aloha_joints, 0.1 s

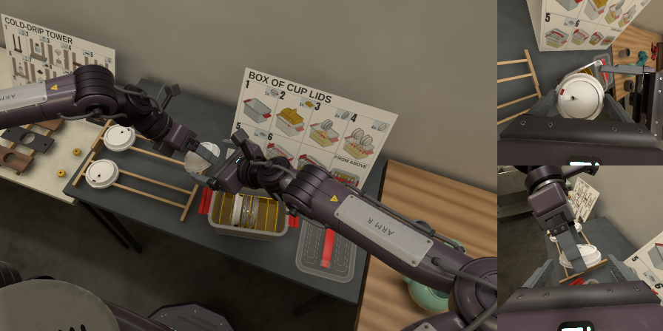R joints 114 38 -123 115 -11 6 -82, 487 65 262, 22 79 -58, 96 -27 0, 103. L joints 100 60 -99 112 -50 18 -40, 496 101 240, 15 -61 -78, -22 -79 57, 92. Torso joints 747. Base. Camera 150 -119 944, 46 13 -88, 37 -93 6
[1.742, 1.040, -1.726, 1.957, -0.878, 0.314, -0.703, 0.84, 1.987, 0.655, -2.150, 2.001, -0.186, 0.103, -1.439, 0.94, 0.747, 0.000, 0.000, 0.000]

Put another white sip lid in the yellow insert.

[1.742, 1.040, -1.726, 1.959, -0.878, 0.313, -0.702, 0.82, 1.936, 0.581, -2.134, 1.949, -0.169, 0.070, -1.435, 0.94, 0.747, 0.000, 0.000, 0.000]
